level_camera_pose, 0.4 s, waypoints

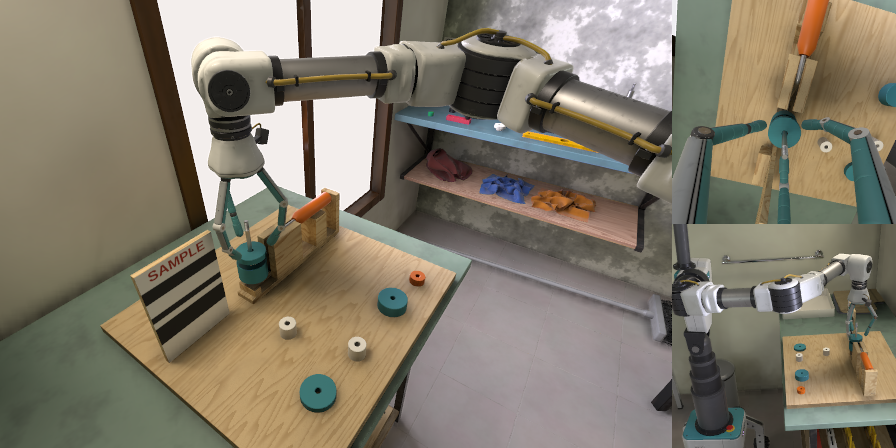R -154 410 528, 0 100 0, 63 0 -77, 62, tips 0 -37 199, 32 19 200, -33 19 199. Base. Camera 554, 0 57 82, 100 -1 0
R462603382500600500563500423062t500500500i500500500m500500500 B500500500

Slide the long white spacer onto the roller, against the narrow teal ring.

R469585372500600500562500422065t500498501i502501500m499500500
